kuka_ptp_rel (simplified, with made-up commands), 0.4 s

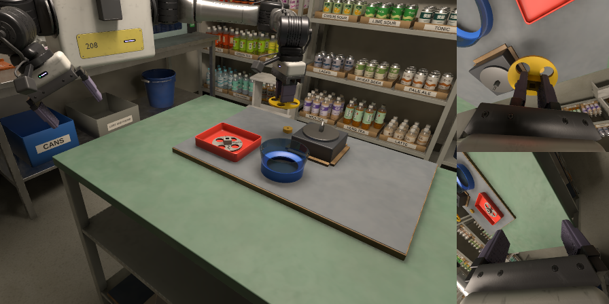R joints 81 69 -76 131 92 -70 79, 421 -235 204, 21 39 -90, -26 -86 -44, 94. L joints 85 47 -84 92 86 -92 111, 569 279 155, 0 0 -100, -92 40 0, 21. Torso joints 382. Base. Camera 1090 -397 468, -64 57 -51, 66 75 2

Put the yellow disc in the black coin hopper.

R: PTP_REL {A1 -0.18, A2 0.03, A3 -0.14, A4 0.03, A5 -0.23, A6 0.19, A7 -0.01}
L: PTP_REL {A1 0.42, A2 -4.06, A3 -0.34, A4 -11.21, A5 -0.47, A6 0.43, A7 8.61}
L: GRIP(14.1)
SET_torso({t1 1.8})
